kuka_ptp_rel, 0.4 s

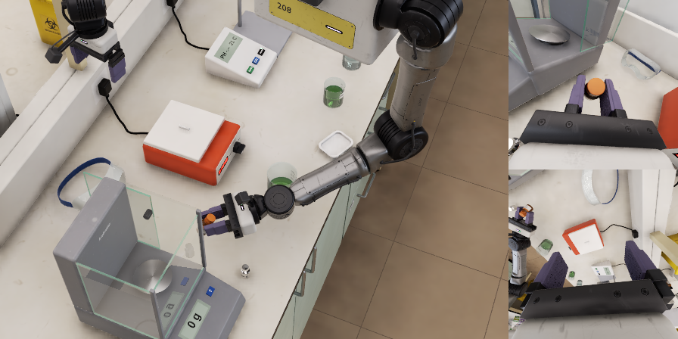R joints -28 129 8 130 104 -50 47, 374 -358 1327, 0 0 -100, 0 -100 0, 94. L joints -6 1 -32 83 108 -11 72, 413 -58 1002, 73 -67 -16, -67 -74 7, 27. Torso joints 650. Base. Camera 1196 601 2527, -51 -34 -79, -56 83 0

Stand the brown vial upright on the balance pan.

R: PTP_REL {A1 0.37, A2 -0.13, A3 -0.19, A4 0.01, A5 0.11, A6 -0.25, A7 -0.23}
L: PTP_REL {A1 10.14, A2 10.02, A3 -20.75, A4 3.82, A5 16.05, A6 26.14, A7 10.06}
L: GRIP(21.8)
SET_torso({t1 -0.9})
